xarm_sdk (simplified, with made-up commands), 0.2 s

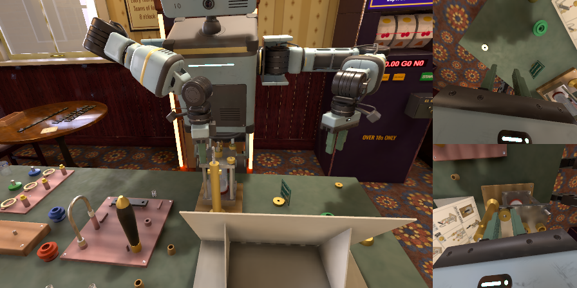R 431 2 970, 0 0 -100, -99 -17 0, 25. L 344 420 961, 0 0 -100, 54 -84 0, 34. Base. Camera 1042 137 1346, -87 -13 -47, -12 99 -5
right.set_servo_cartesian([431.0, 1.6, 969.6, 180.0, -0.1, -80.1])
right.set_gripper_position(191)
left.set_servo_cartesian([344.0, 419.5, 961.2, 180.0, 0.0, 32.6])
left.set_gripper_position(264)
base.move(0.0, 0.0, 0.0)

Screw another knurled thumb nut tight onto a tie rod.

right.set_servo_cartesian([430.2, 1.2, 967.6, 179.5, -0.2, -80.1])
right.set_gripper_position(307)
left.set_servo_cartesian([344.4, 419.7, 961.0, 180.0, 0.0, 32.6])
